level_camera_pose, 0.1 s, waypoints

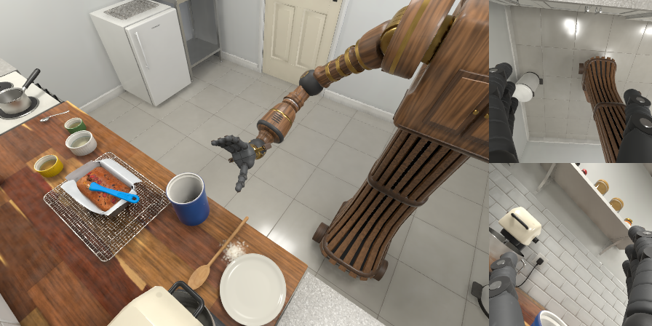R -51 568 457, -36 -55 -75, -33 -68 66, 126, tips 0 -75 145, 23 74 147, 0 74 147, -23 74 147. L 696 438 29, 0 100 0, -80 0 60, 126, tips 0 76 145, 23 -74 147, 0 -74 147, -23 -74 147. Camera 835, -1 78 63, 100 2 0
R487642364464445425467432566126t500500500i500500500m500500500r500500500 L674609257500600500420500560126t500500500i500500500m500500500r500500500

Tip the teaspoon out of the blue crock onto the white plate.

R485648362436444448474452584126
